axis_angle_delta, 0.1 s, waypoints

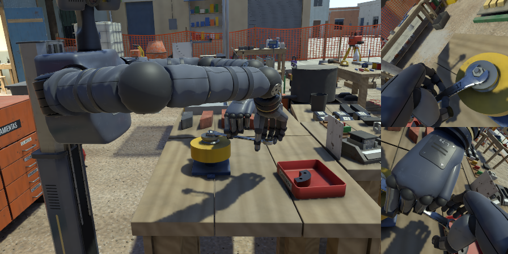R 571 -72 114, -12 7 -99, 38 92 2, 52, tips 15 13 124, 21 80 125, 4 80 125, -13 81 122, -27 83 110. L 493 -35 111, -2 -5 -100, 39 92 -5, 5, tips 18 -33 106, 18 -60 108, 6 -44 68, -10 -41 60, -21 -40 54. Base. Camera 509 -911 415, -16 94 -29, 99 15 -5

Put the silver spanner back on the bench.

right position: -0.2 0.1 1.8; rotation: -0.02 -0.27 0.96 0.1; gripper: 5.2; thumb: 0.0 0.0 0.0; index: 0.0 0.0 0.0; middle: 0.0 0.0 0.0; ring: 0.0 0.0 0.0; little: 0.0 -0.1 0.0
left position: 0.0 0.0 0.1; gripper: 0.0; thumb: 0.0 -0.1 -0.1; index: 0.1 0.5 -0.3; middle: 0.0 0.0 0.0; ring: 0.0 0.0 0.0; little: 0.1 0.0 0.0
base: 0.0 0.0 0.0
